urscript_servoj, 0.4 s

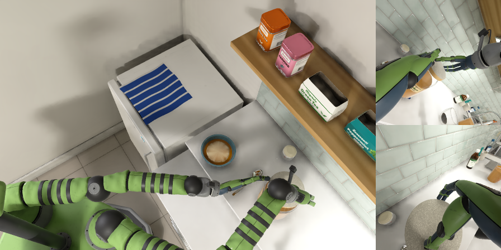R joints 115 55 110 80 82 -78 -94, 341 -899 365, 42 7 -91, -25 -95 -19, 103, tips 15 -18 143, 23 100 144, 6 100 143. L joints -66 104 67 17 -72 8 89, 250 -760 373, -50 -86 -11, -86 49 11, 30, tips 63 -122 85, 27 -162 112, 4 -173 119. Torso joints 524. Camera -97 -590 1668, 44 11 -89, 21 -98 -2
servoj([2.0097, 0.9635, 1.9179, 1.4045, 1.4343, -1.3661, -1.6359]) # right
rq_move(32) # right
set_thumb([0.015, -0.018, 0.143]) # right
set_index([0.023, 0.100, 0.144]) # right
set_middle([0.006, 0.100, 0.143]) # right
servoj([-1.1465, 1.8224, 1.1695, 0.2937, -1.2556, 0.1449, 1.5481]) # left
rq_move(190) # left
set_thumb([0.063, -0.122, 0.085]) # left
set_index([0.027, -0.162, 0.112]) # left
set_middle([0.004, -0.173, 0.119]) # left
set_torso([0.524])

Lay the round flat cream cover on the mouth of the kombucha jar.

servoj([1.9967, 0.9669, 1.9129, 1.3800, 1.4425, -1.3646, -1.6554]) # right
rq_move(66) # right
set_thumb([0.015, -0.019, 0.143]) # right
set_index([0.022, 0.094, 0.144]) # right
set_middle([0.007, 0.088, 0.142]) # right
servoj([-1.1355, 1.7714, 0.9751, 0.3765, -1.2594, 0.0975, 1.7351]) # left
rq_move(223) # left
set_middle([0.006, -0.162, 0.130]) # left
